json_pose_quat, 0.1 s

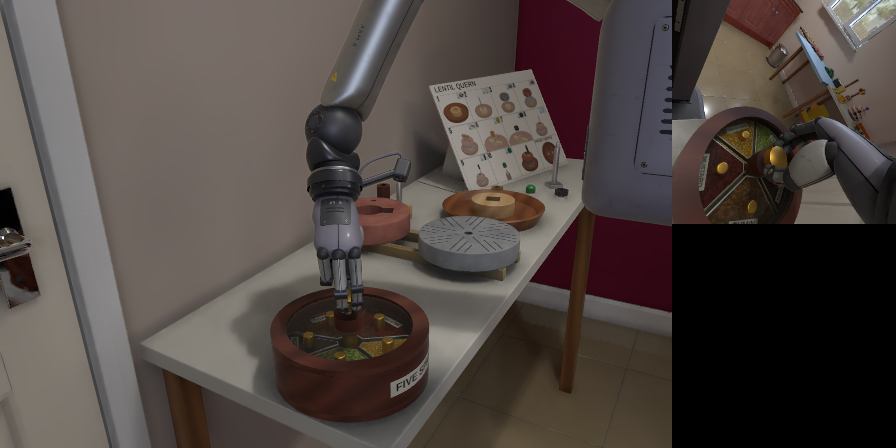R 353 93 106, 0 0 -100, -53 85 0, 23, tips 13 21 104, 21 56 105, 5 57 105, -9 36 46. Base. Camera 30 567 418, 54 -76 -36, -83 -56 -5
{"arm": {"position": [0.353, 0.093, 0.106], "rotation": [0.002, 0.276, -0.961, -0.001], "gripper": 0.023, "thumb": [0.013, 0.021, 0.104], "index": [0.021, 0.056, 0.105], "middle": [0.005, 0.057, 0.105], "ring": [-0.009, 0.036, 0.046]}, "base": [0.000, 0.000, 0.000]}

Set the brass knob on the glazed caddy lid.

{"arm": {"position": [0.353, 0.092, 0.101], "rotation": [0.002, 0.275, -0.962, -0.001], "gripper": 0.008, "thumb": [0.014, 0.032, 0.102], "index": [0.020, 0.049, 0.103], "middle": [0.005, 0.052, 0.103], "ring": [-0.009, 0.036, 0.047]}}
